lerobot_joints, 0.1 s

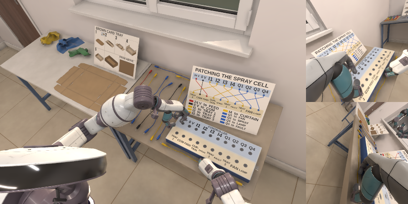R joints 41 63 -41 127 42 -45 -19, 563 -224 3, 37 -15 -91, 39 92 0, 22, tips 24 29 133, 25 88 135, 8 54 93. L joints 67 30 -37 124 49 -88 34, 623 -2 202, -12 -20 -97, -87 50 0, 10, tips 24 -37 133, 26 -80 136, 9 -54 93. Torso joints 423. Base. Camera 165 -299 1084, 46 43 -78, 54 -83 -14
{"right_j1.pos": 41.3, "right_j2.pos": 63.1, "right_j3.pos": -41.0, "right_j4.pos": 127.3, "right_j5.pos": 41.8, "right_j6.pos": -45.0, "right_j7.pos": -18.8, "right_grip.pos": 18, "right_thumb_x.pos": 24.3, "right_thumb_y.pos": 28.6, "right_thumb_z.pos": 133.0, "right_index_x.pos": 25.2, "right_index_y.pos": 87.5, "right_index_z.pos": 134.7, "right_middle_x.pos": 8.2, "right_middle_y.pos": 53.9, "right_middle_z.pos": 92.7, "left_j1.pos": 66.8, "left_j2.pos": 29.8, "left_j3.pos": -37.5, "left_j4.pos": 123.6, "left_j5.pos": 49.0, "left_j6.pos": -88.0, "left_j7.pos": 34.0, "left_grip.pos": 9, "left_thumb_x.pos": 24.1, "left_thumb_y.pos": -36.6, "left_thumb_z.pos": 133.2, "left_index_x.pos": 26.3, "left_index_y.pos": -79.9, "left_index_z.pos": 135.6, "left_middle_x.pos": 8.5, "left_middle_y.pos": -54.4, "left_middle_z.pos": 92.7, "t1.pos": 422.7, "forward.pos": 0.0, "left.pos": 0.0, "turn_left.pos": 0.0}

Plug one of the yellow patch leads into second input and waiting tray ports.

{"right_j1.pos": 41.0, "right_j2.pos": 62.7, "right_j3.pos": -40.5, "right_j4.pos": 127.5, "right_j5.pos": 40.8, "right_j6.pos": -46.6, "right_j7.pos": -16.8, "right_grip.pos": 13, "right_thumb_x.pos": 24.3, "right_thumb_y.pos": 33.6, "right_thumb_z.pos": 133.0, "right_index_x.pos": 25.3, "right_index_y.pos": 83.5, "right_index_z.pos": 134.7, "right_middle_x.pos": 8.2, "right_middle_y.pos": 54.9, "right_middle_z.pos": 93.8, "left_j1.pos": 66.9, "left_j2.pos": 29.8, "left_j3.pos": -37.5, "left_j4.pos": 123.5, "left_j5.pos": 49.0, "left_j6.pos": -88.0, "left_j7.pos": 34.0, "left_grip.pos": 9, "left_thumb_x.pos": 24.1, "left_thumb_y.pos": -36.9, "left_thumb_z.pos": 133.5, "left_index_x.pos": 26.2, "left_index_y.pos": -79.4, "left_index_z.pos": 135.7, "left_middle_x.pos": 8.5, "left_middle_y.pos": -54.4, "left_middle_z.pos": 92.8, "t1.pos": 422.6, "forward.pos": -0.2, "left.pos": 0.0, "turn_left.pos": 0.0}
